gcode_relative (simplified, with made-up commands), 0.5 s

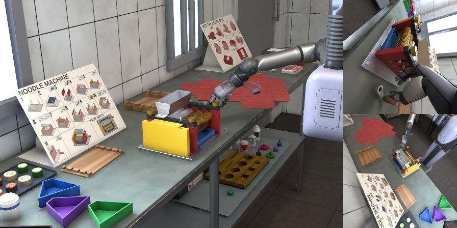R 528 -203 90, 40 -22 -89, 49 87 1, 25, tips 13 21 105, 20 58 105, 5 58 106, -8 34 56. Base. Camera -229 1378 714, 49 -80 -35, -86 -51 -3

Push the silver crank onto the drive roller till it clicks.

G91 G1 X-0.2 Y-0.9 Z-11.1 A-0.5 B-0.9 C1.7 S24.9
